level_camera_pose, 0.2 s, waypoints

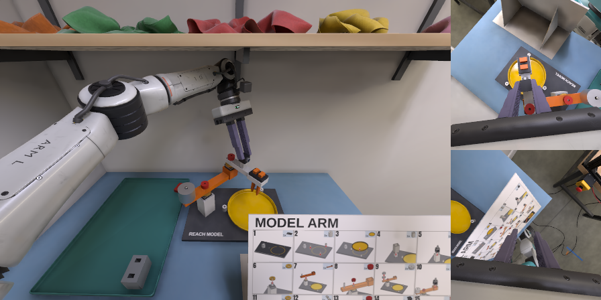R 368 207 65, 0 100 0, 52 -1 -86, 40. L 62 280 419, 27 91 -31, -73 -2 -68, 25. Base. Camera 530, 0 54 84, 100 0 0
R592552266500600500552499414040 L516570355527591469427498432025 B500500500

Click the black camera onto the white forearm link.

L515571355527591468427498432000
